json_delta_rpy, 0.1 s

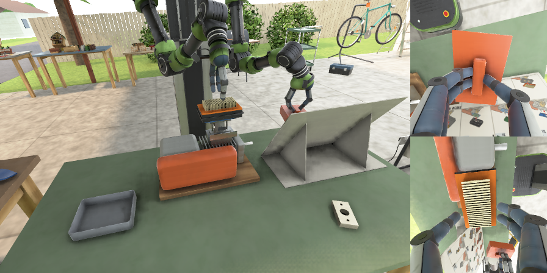R 584 -1 307, 0 0 -100, -100 0 0, 65, tips 0 -41 145, 12 40 146, -12 40 146. L 488 376 155, -1 -2 -100, 29 96 -2, 14, tips 0 15 144, 12 -16 146, -12 -16 146. Base. Camera 1222 -173 532, -84 15 -52, 21 98 -6

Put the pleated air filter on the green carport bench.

{"right": {"grip": 0.52}, "left": {"position": {"x": -0.5, "y": 0.9, "z": -17.5}, "rotation": {"roll": 0.0, "pitch": 0.0, "yaw": 0.2}, "grip": 0.00}}
